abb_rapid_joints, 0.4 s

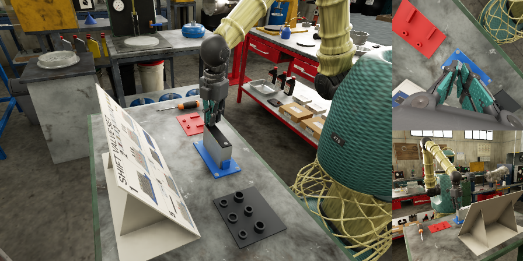R joints 160 3 15 111 -10 -52 167, 647 -120 121, -2 -2 -100, -54 84 0, 9. Torso joints 481. Camera 876 511 554, -21 -78 -59, -97 26 1
MoveAbsJ [160.5,3.1,14.7,111.3,-10.4,-52.5,166.8], vmax, fine, tool0;
g_MoveTo 9.4;
Set_torso [481.3];

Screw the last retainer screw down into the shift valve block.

MoveAbsJ [160.5,3.2,14.8,111.4,-10.7,-52.5,166.4], vmax, fine, tool0;
g_MoveTo 24.6;
